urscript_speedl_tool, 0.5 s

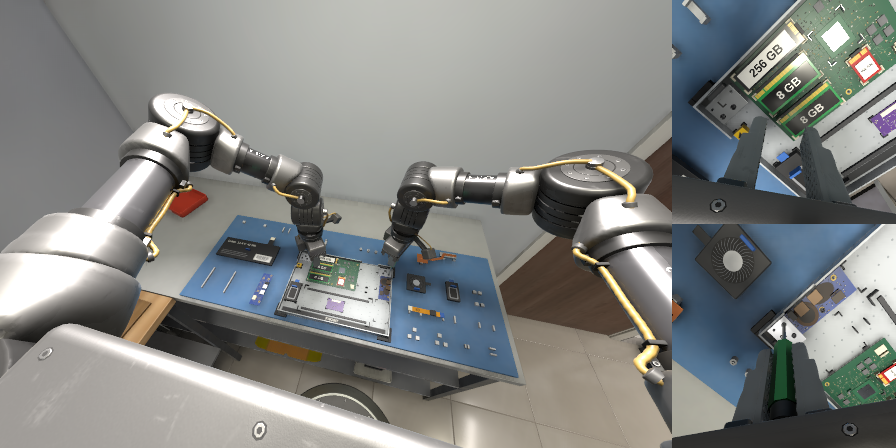R 177 581 377, 0 100 0, -67 0 -74, 16. L -68 598 394, 0 100 0, 37 0 -93, 30. Base. Head 14 48. Camera 697, 0 74 67, 100 0 0

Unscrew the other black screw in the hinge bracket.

speedl(in_tool([0.000, 0.000, 0.004, 0.00, 0.00, -1.08]), a=5) # right
rq_move(255) # right
speedl(in_tool([0.000, 0.000, 0.000, 0.00, 0.00, 0.00]), a=5) # left
rq_move(185) # left
set_base([0.000, 0.000, 0.000])
set_head([0.00, 0.00])
